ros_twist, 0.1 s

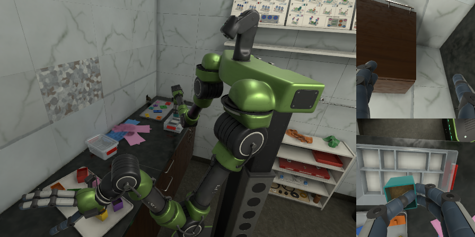R 187 -807 139, 2 7 -100, 27 96 8, 0, tips 0 -7 144, 12 6 146, -12 6 146. L 615 358 400, 96 26 -14, -11 -13 -98, 126, tips 0 75 145, 12 -74 147, -12 -74 147. Base. Camera 321 691 866, -9 -88 -46, -100 7 6

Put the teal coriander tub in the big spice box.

right_twist: {linear: {x: -0.172, y: -0.161, z: -0.024}, angular: {x: 0.03, y: 0.01, z: -0.26}}
right_gripper: {position: 0.001}
right_thumb: {thumb_x: 0.000, thumb_y: 0.000, thumb_z: 0.000}
right_index: {index_x: 0.000, index_y: 0.000, index_z: 0.000}
right_middle: {middle_x: 0.000, middle_y: 0.000, middle_z: 0.000}
left_twist: {linear: {x: 0.000, y: 0.000, z: 0.000}, angular: {x: 0.00, y: 0.00, z: 0.00}}
left_gripper: {position: 0.126}
left_thumb: {thumb_x: 0.000, thumb_y: 0.000, thumb_z: 0.000}
left_index: {index_x: 0.000, index_y: 0.000, index_z: 0.000}
left_middle: {middle_x: 0.000, middle_y: 0.000, middle_z: 0.000}
cmd_vel: {linear: {x: 0.000, y: 0.000}, angular: {z: 0.00}}
